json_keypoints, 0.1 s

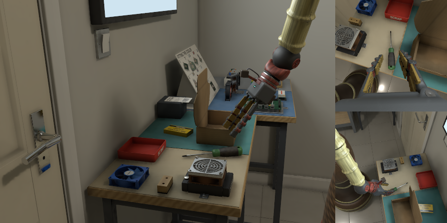R 535 -246 102, 46 34 -82, 60 -80 1, 52. Camera 104 754 506, 54 -78 -30, -83 -56 -3
{"arm": {"points": [478.8, -287.0, 199.8, 513.0, -217.3, 101.3, 556.1, -275.5, 101.7]}}

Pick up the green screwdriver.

{"arm": {"points": [478.0, -286.9, 195.1, 512.2, -217.2, 96.7, 555.3, -275.4, 97.1]}}
